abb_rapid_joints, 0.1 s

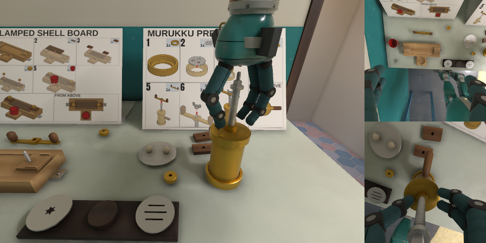R joints 79 40 -56 100 77 -100 136, 457 -80 134, 0 0 -100, 43 -90 0, 38, tips 0 -28 145, 12 28 147, -12 27 147. L joints 114 83 -69 82 -72 115 -60, 455 375 431, 0 0 -100, 0 -100 0, 126, tips 0 75 145, 12 -74 147, -12 -74 147. Torso joints 469. Base. Head 1 29. Camera 198 2 266, 88 2 -48, 2 -100 0
T_ROB_R: MoveAbsJ [78.6,40.1,-56.2,99.7,77.1,-100.2,136.0], vmax, fine, tool0;
T_ROB_R: g_MoveTo 37.8;
T_ROB_R: Set_thumb [0.0,-27.7,145.4];
T_ROB_R: Set_index [11.5,27.7,146.6];
T_ROB_R: Set_middle [-11.5,26.8,146.7];
T_ROB_L: MoveAbsJ [113.8,82.7,-69.0,82.2,-71.8,115.4,-60.1], vmax, fine, tool0;
T_ROB_L: g_MoveTo 126.1;
T_ROB_L: Set_thumb [0.0,75.1,145.4];
T_ROB_L: Set_index [11.5,-74.1,146.5];
T_ROB_L: Set_middle [-11.5,-74.1,146.5];
Set_torso [468.8];
Set_base [0.0,0.0,0.0];
Set_head [1.3,28.8];

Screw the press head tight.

T_ROB_R: MoveAbsJ [79.6,40.5,-58.1,99.0,78.1,-98.6,107.9], vmax, fine, tool0;
T_ROB_R: g_MoveTo 36.8;
T_ROB_R: Set_thumb [0.0,-28.2,145.3];
T_ROB_R: Set_index [11.5,26.8,146.3];
T_ROB_R: Set_middle [-11.5,26.7,146.3];
T_ROB_L: MoveAbsJ [113.5,82.5,-69.1,82.1,-71.8,115.2,-60.2], vmax, fine, tool0;
Set_base [0.1,0.0,0.0];
